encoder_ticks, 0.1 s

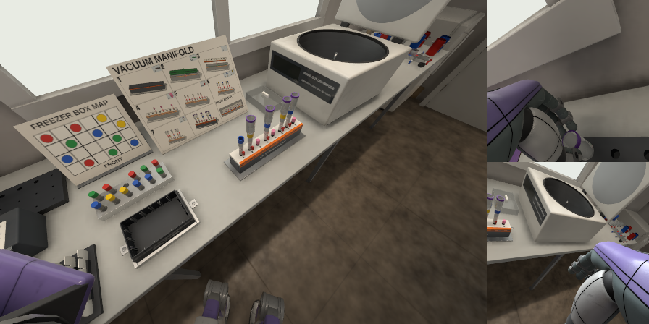R joints 48 77 33 131 89 -109 35, 358 -352 1114, 0 0 -100, 100 0 0, 96, tips 15 -12 123, 21 106 124, 4 106 125, -13 107 122. L joints 142 114 -118 56 67 -46 34, 158 837 836, 0 0 -100, -18 -98 0, 21, tips 15 -29 125, 24 -66 125, 6 -65 126, -10 -40 66. Torso joints 376. Base. Head 12 54. Camera 174 15 1245, 57 12 -81, 21 -98 0
2599,2919,2425,3540,3062,812,2447,96,15,-12,123,21,106,124,4,106,125,-13,107,122,3660,3341,709,2689,2809,1524,2438,21,15,-29,125,24,-66,125,6,-65,126,-10,-40,66,376,0,0,2048,2184,2666

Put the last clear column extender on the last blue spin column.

2599,2919,2425,3540,3062,812,2447,96,15,-12,123,21,106,124,4,106,125,-13,107,122,3660,3341,708,2689,2810,1524,2438,5,16,-42,121,23,-61,124,6,-60,123,-10,-40,63,376,0,0,2048,2185,2665
